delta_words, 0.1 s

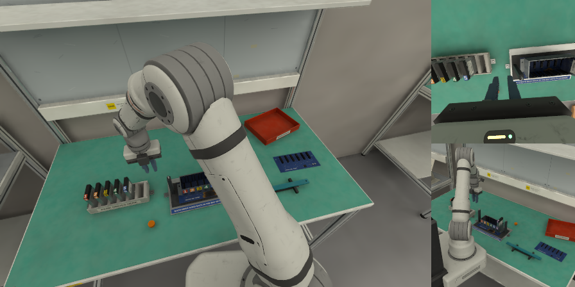R -238 601 437, 4 100 1, 97 -4 24, 19. Base. Camera 775, 0 73 68, 100 0 0

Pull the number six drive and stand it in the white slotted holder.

R right 54 down 7 away 9 tipaway 0
